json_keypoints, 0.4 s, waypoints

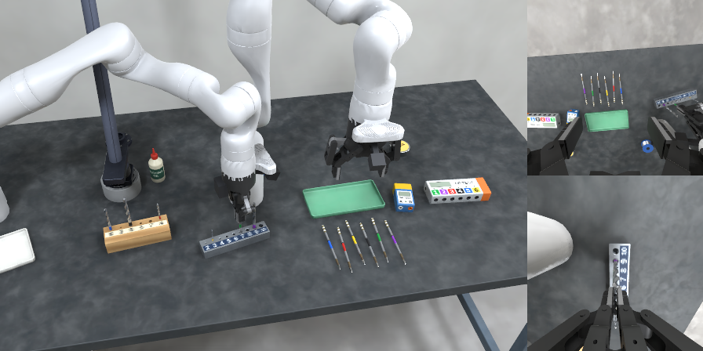R 204 306 95, 0 0 -100, 95 30 0, 4. L 289 548 283, 0 0 -100, 0 -100 0, 85. Camera 1066 265 1025, -72 8 -69, 10 99 1
{"right": {"points": [204.0, 305.7, 215.0, 192.9, 302.0, 95.0, 215.4, 309.1, 95.0]}, "left": {"points": [289.3, 547.4, 403.3, 289.4, 494.9, 283.3, 289.4, 600.3, 283.4]}}

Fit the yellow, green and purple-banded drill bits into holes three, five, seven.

{"right": {"points": [203.7, 305.7, 225.0, 194.6, 302.5, 105.0, 213.7, 308.5, 105.1]}, "left": {"points": [289.3, 547.4, 403.4, 289.3, 494.8, 283.3, 289.4, 600.2, 283.5]}}
